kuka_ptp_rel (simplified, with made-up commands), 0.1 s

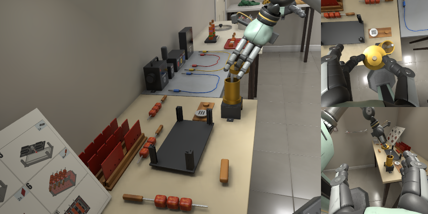R joints -21 57 52 132 -63 50 157, 365 -245 313, 22 96 -16, 97 -22 2, 126, tips 0 -75 145, 23 74 147, 0 74 147, -23 74 147. L joints 131 29 -112 124 -64 2 -101, 524 68 228, 45 -13 -88, -27 -96 0, 40, tips 0 28 145, 23 -78 145, 0 -30 147, -23 -84 143. Torso joints 717. Base. Camera 544 911 515, 27 -85 -46, -96 -25 -12

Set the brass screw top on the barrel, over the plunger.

L: PTP_REL {A1 -0.05, A2 -0.10, A3 0.01, A4 -0.20, A5 0.01, A6 0.03, A7 -0.09}
L: GRIP(25.2)
